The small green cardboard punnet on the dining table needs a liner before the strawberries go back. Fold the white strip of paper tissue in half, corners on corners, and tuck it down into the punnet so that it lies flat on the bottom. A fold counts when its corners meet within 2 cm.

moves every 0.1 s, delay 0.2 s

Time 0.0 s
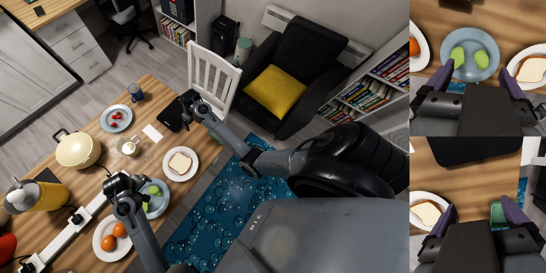C569 R480698344500600500563500578094e543650279 L422697258500600500563500578094e471651182

hold
B501498505
B502492517
B505485533
B507478547
B509473558
B510471565
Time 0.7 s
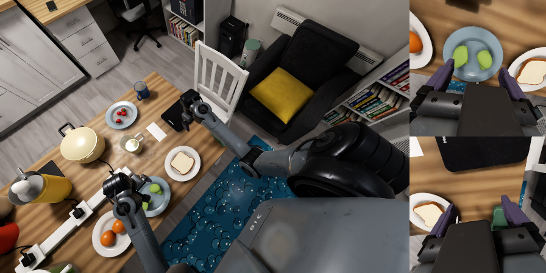C569 R480698344500600500563500578094e544650278 L422697258500600500563500578094e470651182

B511470568
B510471565
B509474558
B507479547
B505485533
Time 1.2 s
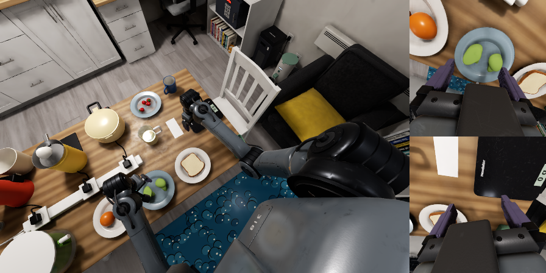C569 R480698344500600500563500578094e544650277 L422697258500600500563500578094e470651182

B503492516
hold
hold
hold
hold
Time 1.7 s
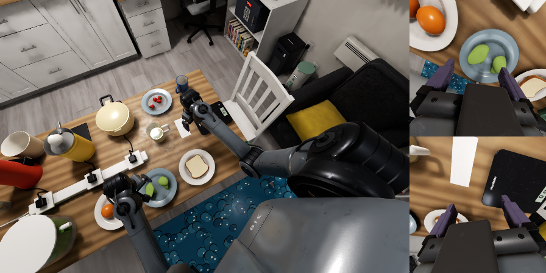C569 R480698344500600500563500578094e543650279 L422697258500600500563500578094e471651182

hold
R496501501500496500460
R492502502500492500460
R487502504500487500460
R484502506500484500500
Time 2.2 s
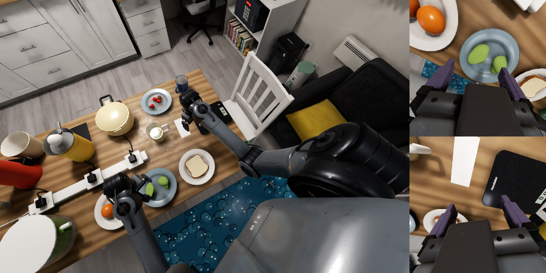C569 R479698344500600500559500581094e543650279 L422697258500600500563500578094e471651182

R483503506500482500500
R483503506500482500460
R483503506500482500460
R483503506500482501470
R485504505500482501500
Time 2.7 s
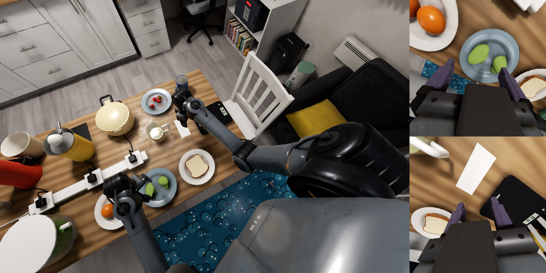C569 R471699347500600500534500594054e536647284 L422697258500600500563500578094e471651182

R486504505500482500500
R488505504500482500500
R489506504500482500500
R490510503500482500500
R491514503500482501500
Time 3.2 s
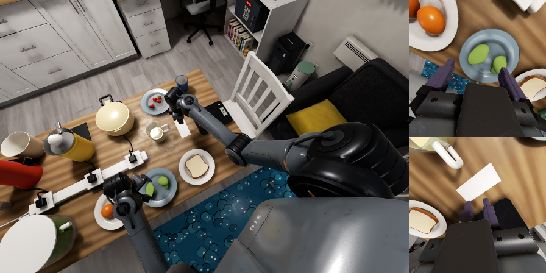C569 R462702350500600500496500600024e530644289 L422697258500600500563500578094e471651182

R494517502500482501500
R498518501501483500500
R500518500501486500500
R501519500500489500500
R500519500500494500500
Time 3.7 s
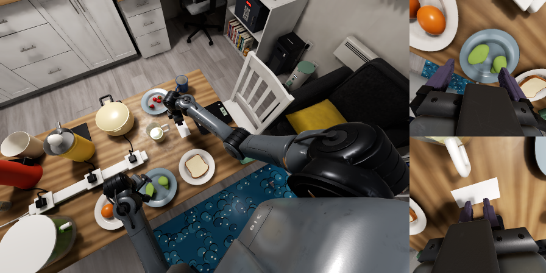C569 R459710351500600500466500594024e527640295 L422697258500600500563500578094e471651182

R500518501500498500500
R500511500
hold
R500500500
hold
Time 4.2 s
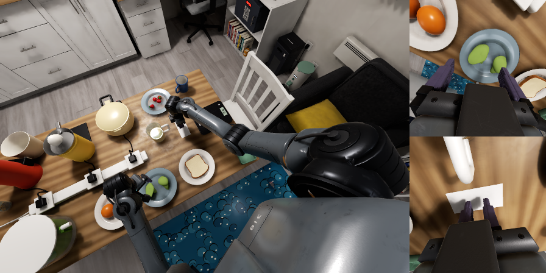C569 R459719351500600500456500590024e527639298 L422697258500600500563500578094e471651182

hold
R500502500
R501504499
R501505499
R502506499
R502505500
R502505500
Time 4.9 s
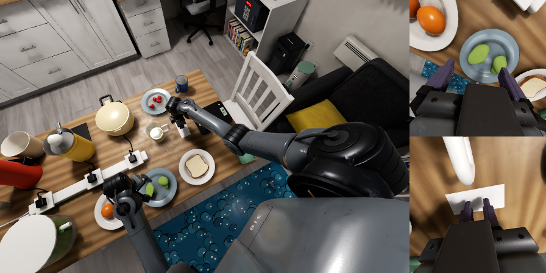C569 R460721351500600500456500590024e527639298 L422697258500600500563500578094e471651182

R501505499
R501505499
R501505500
R500505500
R500505500
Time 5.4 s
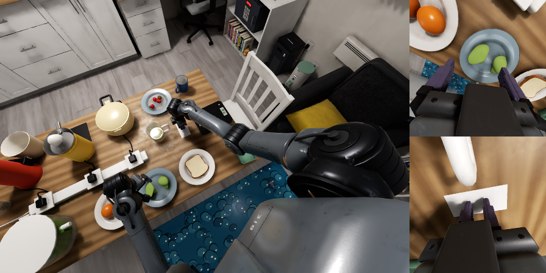C569 R461724350500600500456500590024e527639298 L422697258500600500563500578094e471651182

R500505500
R500506500
R500506500
R501500499
hold
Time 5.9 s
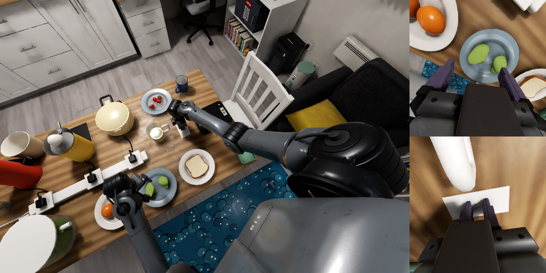C569 R460726351500600500456500590024e526638299 L422697258500600500563500578094e471651182

hold
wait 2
R500500500
hold
R500501500
R500502500500500501492
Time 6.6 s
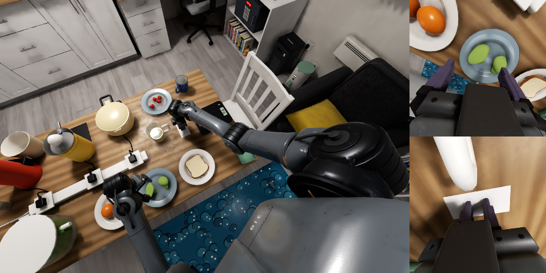C569 R461726350500600500456500590024e526638299 L422697258500600500563500578094e471651182

hold
R500502500500501500490
hold
R500502499500500500493
R501502499500500500493
R501503499500500500495
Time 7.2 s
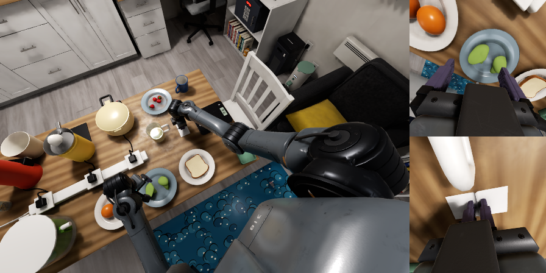C569 R460726351500600500457500590014e526638299 L422697258500600500563500578094e471651182

hold
hold
hold
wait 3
Re501497505
Re501495510
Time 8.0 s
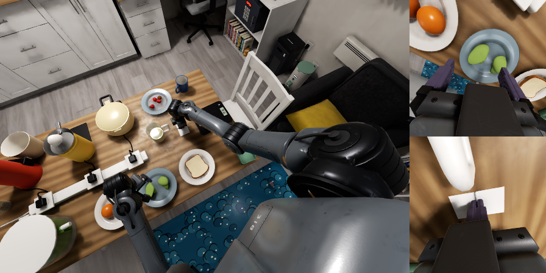C569 R460726351500600500457500590002e526638299 L422697258500600500563500578094e471651182

Re500494512
R501500499e501495510
R501492499
R500482499
R499473499
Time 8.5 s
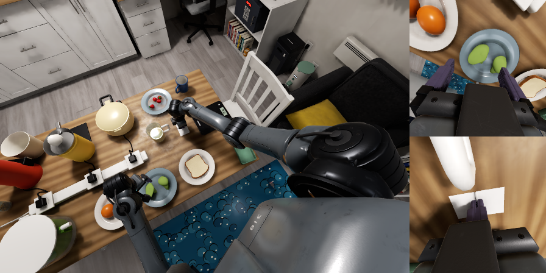C569 R461726350500600500457500590002e527636303 L422697258500600500563500578094e471651182

R499466500
R502461500501500500500
R506459499502501501500
R519466494502501501500
R533475490502501500500
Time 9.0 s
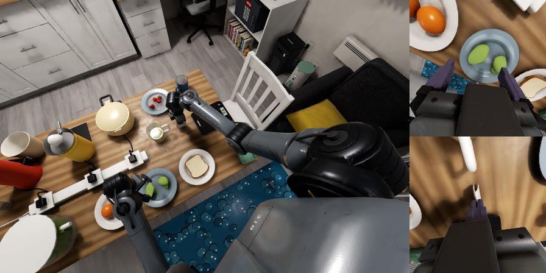C569 R461710350499600501457499590002e530639299 L422697258500600500563500578094e471651182

R543488488503502500500
R547497487503502501500
R548501486503501501500
R547501486503501501500
R547501486503502501500
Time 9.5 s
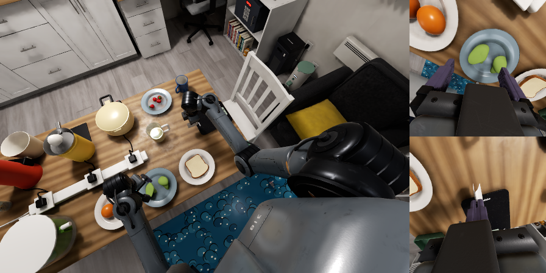C569 R481698345496600507460492591001e538648281 L422697258500600500563500578094e471651182

R547502486503502501500
R547502486503501501500
R547501487504501501500
R547501487504502501500
R547501487503502501500
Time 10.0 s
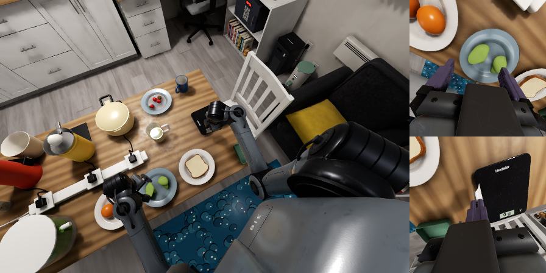C569 R508699337494599513462485591001e551652261 L422697258500600500563500578094e471651182

R547501487503502501500
R545502487503501501500
R543504488503501501500
R538506489503501501500e539492486
R529507492502501501500e546490493
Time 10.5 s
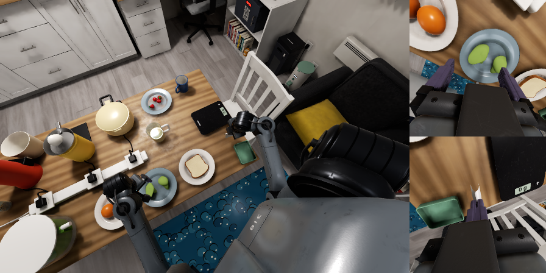C569 R531699330493598519465479591001e563650243 L422697258500600500563500578094e471651182

R520507495501501501500e538489495
R508505498e521493497
Re507498499
R499500500
hold
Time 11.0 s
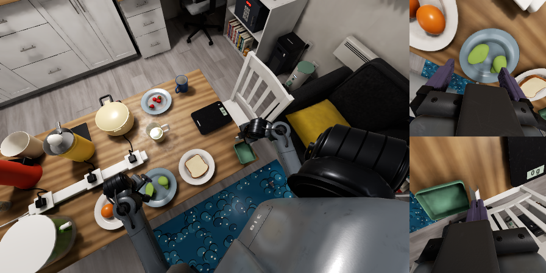C569 R545703326492597522467476591001e582646239 L422697258500600500563500578094e471651182

hold
hold
hold
R501509502503500501500
R504520500506500502500e571472509
R510521491508500502500e569464504
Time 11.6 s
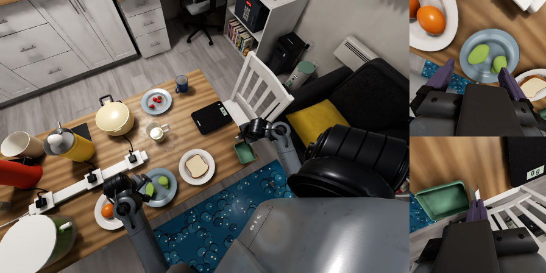C569 R545703326492597522467476591001e582645238 L422697258500600500563500578094e471651182

R510517482508500503500
R508512476508500503500
R509509476508500502500
R510508479507500502500
R508508482507500502500
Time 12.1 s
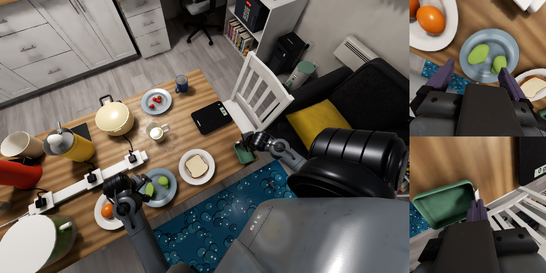C569 R548712320488593534469463588002e611629238 L422697258500600500563500578094e471651182

R506508484507500502500
R505509485506500502500
R504511487504500502500
R504512490
R503511492
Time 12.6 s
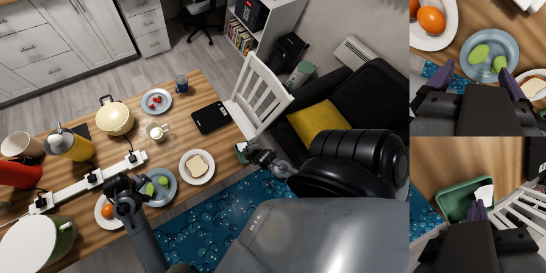C569 R552716311484588545470452583002e614621229 L422697258500600500563500578094e471651182

R502511493500500500511
R501507496
hold
hold
hold
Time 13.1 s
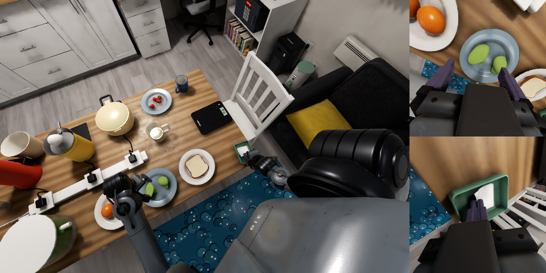C569 R554722306483587547471450581002e613621227 L422697258500600500563500578094e471651182

hold
hold
hold
R501495497497500499500
R501490495493500498500
R500492499488500496500
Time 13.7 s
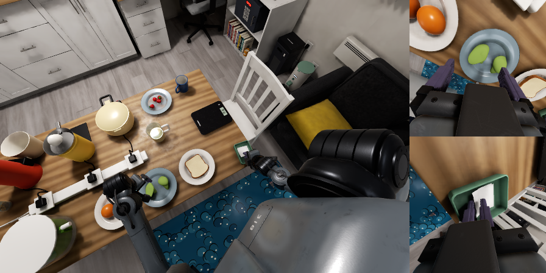C569 R554722306483587547471450581013e613621227 L422697258500600500563500578094e471651182

R497496505485500495500e499512517
R495497510484500494500e490521519
R496499510483500494500
R498500509484500494500
R499501506486500495500
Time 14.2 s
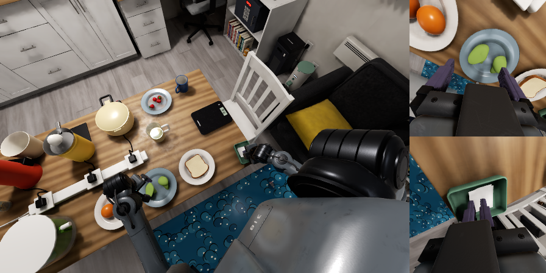C569 R553719307490596527468472590013e613625233 L422697258500600500563500578094e471651182

R500506500489500496500
R501511494492500497500
R503512492494500498500
R502511493496500499500
R501510495
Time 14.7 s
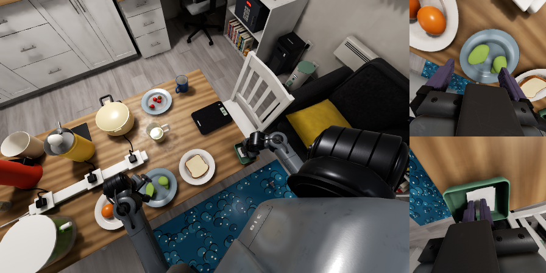C569 R553721309499600504466496594013e595640238 L422697258500600500563500578094e471651182

R501507498499500500500
R501504499
hold
hold
hold
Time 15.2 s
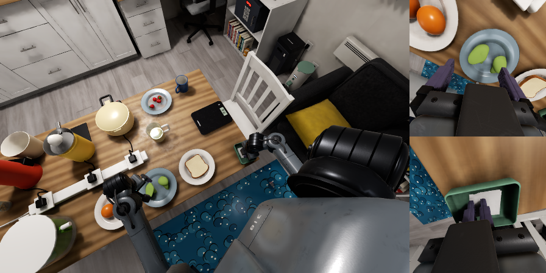C569 R554725307500600500466500594012e594641239 L422697258500600500563500578094e471651182

R500491499
R500483499
R499487500e495502502
Re516497516
R502499502e527493523
Re528491525
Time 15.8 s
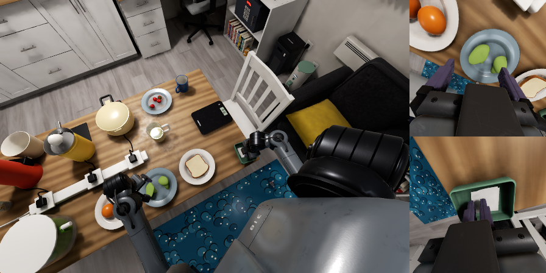C569 R553720306500600500466500594013e591642238 L422697258500600500563500578094e471651182

Re528490527
Re527488529
Re526486531
R500500500e524485533
Re521484535
